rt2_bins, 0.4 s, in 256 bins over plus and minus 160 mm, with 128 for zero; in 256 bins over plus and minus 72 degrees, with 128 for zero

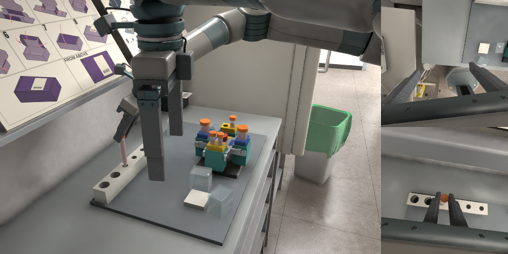R 863 -121 1066, 53 -13 -84, -24 -97 0, 20. L 635 205 1230, 0 0 -100, 0 -100 0, 128. Base. Camera 523 620 1484, 15 -88 -45, -99 -16 -2

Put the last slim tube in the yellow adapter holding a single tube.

0 84 102 166 128 128 122 222 128 128 128 128 128 128 0 128 128 128
